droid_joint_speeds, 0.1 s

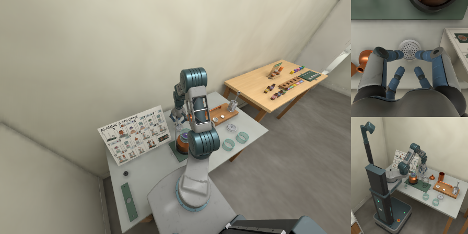R joints 45 -30 35 112 0 33 -60, 529 -215 90, 0 0 -100, 71 71 0, 46, tips 0 -33 157, 32 0 157, 0 32 157, -32 0 158. Torso joints 587. Base. Camera 8 123 837, 57 -34 -75, -51 -86 0

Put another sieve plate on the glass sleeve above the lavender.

[0.00, -0.01, 0.29, 0.06, 0.01, -0.40, 0.00, 0.78, 0.000, 0.013, 0.000, -0.010, 0.000, 0.000, 0.000, -0.010, 0.000, 0.000, 0.000, 0.000, 0.000, 0.000, 0.000, 0.00]
